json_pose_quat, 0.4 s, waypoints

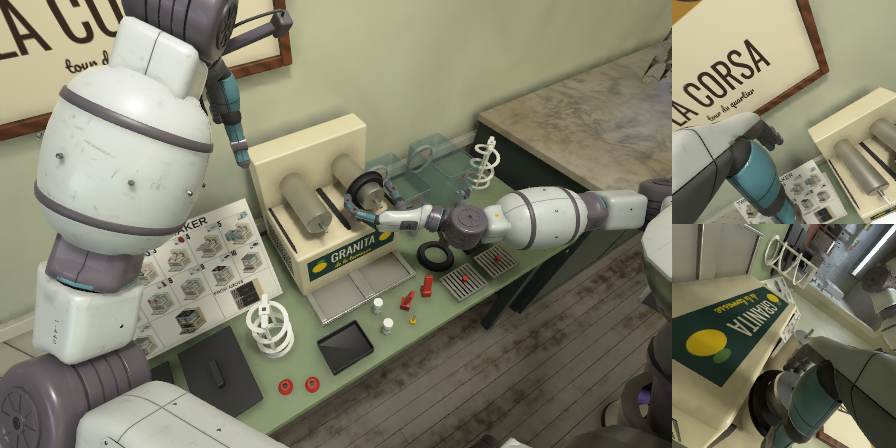R 709 -131 251, 100 -5 0, 5 100 0, 107, tips 21 -6 153, 30 121 155, 6 122 154. L 722 179 547, 0 0 -100, -100 0 0, 119, tips 21 14 152, 30 -130 154, 6 -130 154. Base. Camera 214 276 869, 56 -34 -75, -54 -84 -2
{"right": {"position": [0.709, -0.131, 0.251], "rotation": [0.708, 0.017, 0.705, -0.018], "gripper": 0.107, "thumb": [0.021, -0.006, 0.153], "index": [0.030, 0.121, 0.155], "middle": [0.006, 0.122, 0.154]}, "left": {"position": [0.722, 0.179, 0.547], "rotation": [0.001, 0.707, -0.707, 0.000], "gripper": 0.119, "thumb": [0.021, 0.014, 0.152], "index": [0.030, -0.130, 0.154], "middle": [0.006, -0.130, 0.154]}, "base": [0.000, 0.000, 0.000]}

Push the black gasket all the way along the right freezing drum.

{"right": {"position": [0.694, -0.129, 0.253], "rotation": [0.640, 0.014, 0.768, -0.015], "gripper": 0.100, "thumb": [0.022, -0.001, 0.153], "index": [0.030, 0.118, 0.154], "middle": [0.006, 0.116, 0.154]}, "left": {"position": [0.722, 0.179, 0.548]}}
